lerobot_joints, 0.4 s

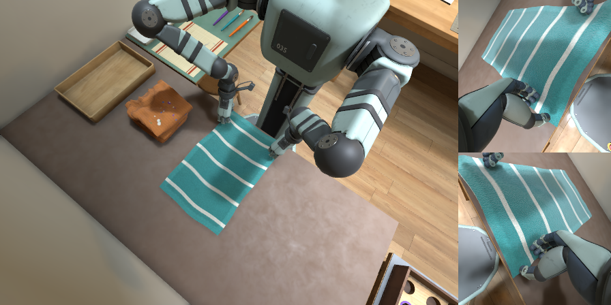R joints 87 31 42 140 40 54 -21, 234 -119 806, -33 0 -94, 89 33 -32, 34, tips 12 16 104, 18 63 105, 3 63 105, -11 63 102. L joints 94 8 33 142 45 56 16, 225 118 809, -34 -1 -94, -92 19 33, 33, tips 12 -16 105, 18 -62 105, 3 -62 106, -11 -63 102. Torso joints 779. Base. Camera 651 145 1616, -32 -18 -93, -63 78 7
{"right_j1.pos": 86.7, "right_j2.pos": 30.9, "right_j3.pos": 42.3, "right_j4.pos": 139.8, "right_j5.pos": 39.7, "right_j6.pos": 54.1, "right_j7.pos": -20.6, "right_grip.pos": 42, "right_thumb_x.pos": 12.3, "right_thumb_y.pos": 16.2, "right_thumb_z.pos": 104.4, "right_index_x.pos": 17.9, "right_index_y.pos": 62.5, "right_index_z.pos": 105.1, "right_middle_x.pos": 3.3, "right_middle_y.pos": 62.7, "right_middle_z.pos": 105.2, "right_ring_x.pos": -11.0, "right_ring_y.pos": 63.4, "right_ring_z.pos": 102.0, "left_j1.pos": 94.3, "left_j2.pos": 7.8, "left_j3.pos": 32.6, "left_j4.pos": 141.7, "left_j5.pos": 44.5, "left_j6.pos": 55.9, "left_j7.pos": 15.9, "left_grip.pos": 42, "left_thumb_x.pos": 12.3, "left_thumb_y.pos": -16.3, "left_thumb_z.pos": 104.7, "left_index_x.pos": 17.6, "left_index_y.pos": -62.4, "left_index_z.pos": 105.4, "left_middle_x.pos": 3.5, "left_middle_y.pos": -62.3, "left_middle_z.pos": 105.5, "left_ring_x.pos": -10.7, "left_ring_y.pos": -62.9, "left_ring_z.pos": 102.3, "t1.pos": 779.1, "forward.pos": 0.0, "left.pos": 0.0, "turn_left.pos": 0.0}

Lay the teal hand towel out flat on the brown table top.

{"right_j1.pos": 90.7, "right_j2.pos": 22.4, "right_j3.pos": 42.9, "right_j4.pos": 139.2, "right_j5.pos": 49.6, "right_j6.pos": 51.4, "right_j7.pos": -6.2, "right_grip.pos": 37, "right_thumb_x.pos": 12.3, "right_thumb_y.pos": 20.2, "right_thumb_z.pos": 104.4, "right_index_x.pos": 17.9, "right_index_y.pos": 61.5, "right_index_z.pos": 105.1, "right_middle_x.pos": 3.3, "right_middle_y.pos": 61.7, "right_middle_z.pos": 105.3, "right_ring_x.pos": -11.0, "right_ring_y.pos": 61.3, "right_ring_z.pos": 102.0, "left_j1.pos": 97.5, "left_j2.pos": 3.8, "left_j3.pos": 33.6, "left_j4.pos": 141.2, "left_j5.pos": 48.6, "left_j6.pos": 51.9, "left_j7.pos": 21.7, "left_grip.pos": 39, "left_thumb_x.pos": 12.3, "left_thumb_y.pos": -17.3, "left_thumb_z.pos": 104.7, "left_index_x.pos": 17.6, "left_index_y.pos": -61.4, "left_index_z.pos": 105.4, "left_middle_x.pos": 3.5, "left_middle_y.pos": -61.3, "left_middle_z.pos": 105.5, "left_ring_x.pos": -10.8, "left_ring_y.pos": -61.9, "left_ring_z.pos": 102.3, "t1.pos": 779.2, "forward.pos": 0.0, "left.pos": 0.0, "turn_left.pos": 0.0}
